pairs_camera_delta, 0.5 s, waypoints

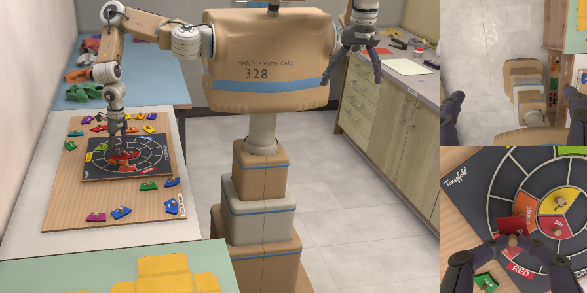R -372 19 1598, -4 87 49, 38 -44 81, 6, tips 0 -13 145, 0 10 146. L 342 -173 1122, -3 87 49, -98 6 -16, 126, tips 0 75 146, 0 -74 147. Base. Camera 897, 3 -87 -49

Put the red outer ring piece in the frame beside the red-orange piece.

R: position x=+77 y=+8 z=+6 rotation rx=+0.9 ry=-31.4 rz=-18.5 grip=-6 thumb thumb_x=+0 thumb_y=+14 thumb_z=-6 index index_x=+0 index_y=-22 index_z=-11 | L: position x=+0 y=+0 z=+0 rotation rx=-0.1 ry=+0.0 rz=+0.0 | base forward=+0 left=+0 turn_left=+0.0
